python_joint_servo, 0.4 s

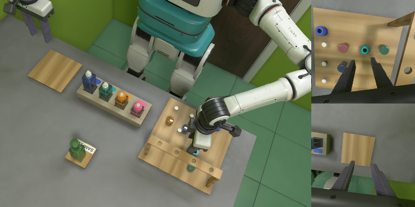R joints 91 64 -79 106 -86 101 -140, 433 -324 188, 0 0 -100, 6 -100 0, 47. L joints 101 57 -113 103 -87 75 -27, 454 304 76, 0 -1 -100, 95 33 0, 42. Torso joints 379. Base. Camera 869 256 1008, -46 -13 -88, -49 86 13
right.servo_j([1.582, 1.113, -1.381, 1.858, -1.507, 1.761, -2.452])
right.gripper.move(0.047)
left.servo_j([1.765, 1.000, -1.979, 1.793, -1.513, 1.306, -0.475])
left.gripper.move(0.042)
torso.move(0.379)
base.move(0.000, 0.000, 0.000)

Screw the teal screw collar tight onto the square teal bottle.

left.servo_j([1.714, 1.037, -1.997, 1.754, -1.553, 1.260, -0.310])
